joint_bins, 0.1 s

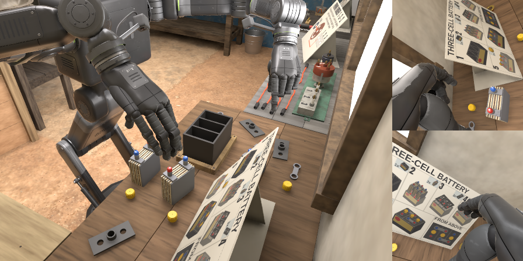R joints 122 65 -104 112 -99 74 -131, 472 -290 340, 0 0 -100, 100 0 0, 96, tips 15 -12 123, 21 106 124, 4 106 125, -13 107 122, -28 104 102. L joints 94 34 -83 79 101 -64 -17, 560 92 274, -1 0 -100, -50 87 1, 58, tips 15 3 125, 15 -96 126, 6 -44 74, -10 -40 66, -21 -39 60. Torso joints 344. Base. Camera 780 -587 671, -46 65 -61, 81 58 2

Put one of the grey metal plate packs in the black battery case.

128 128 128 128 128 128 128 255 128 128 128 128 128 128 128 128 128 128 128 128 128 128 128 119 118 133 112 137 118 90 158 128 128 128 128 128 128 128 128 128 128 128 128 128 128 128 128 128 128 128
